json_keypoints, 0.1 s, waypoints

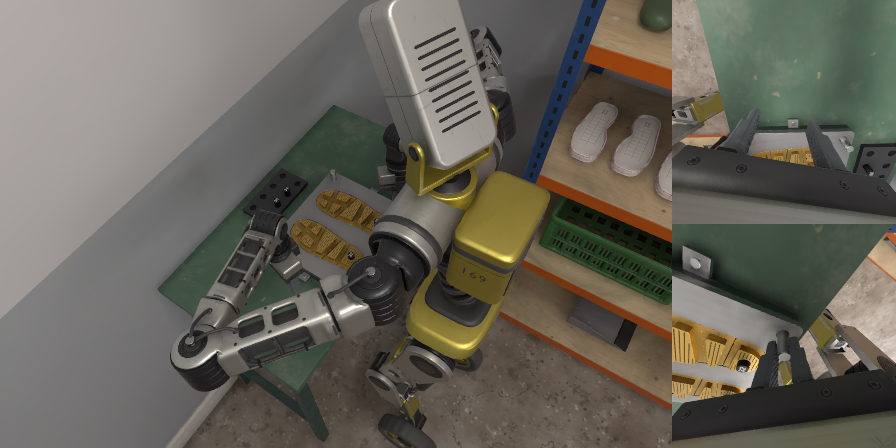R 214 -170 57, -18 23 -96, -79 -61 0, 15. L 319 183 132, 0 0 -100, 96 -29 0, 60. Base. Camera -154 539 1169, 36 -43 -83, -83 -55 -8
{"right": {"points": [235.2, -198.1, 172.2, 227.4, -159.6, 57.5, 199.6, -181.2, 57.5]}, "left": {"points": [319.8, 182.7, 251.8, 357.9, 170.8, 131.6, 281.0, 194.5, 131.9]}, "base": [0.0, 0.0, 0.000]}

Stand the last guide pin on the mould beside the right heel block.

{"right": {"points": [235.1, -198.1, 168.2, 225.5, -161.1, 53.5, 201.5, -179.7, 53.5]}, "left": {"points": [320.2, 182.8, 250.9, 358.2, 170.9, 130.8, 281.3, 194.6, 131.0]}, "base": [-0.6, 0.0, 0.000]}
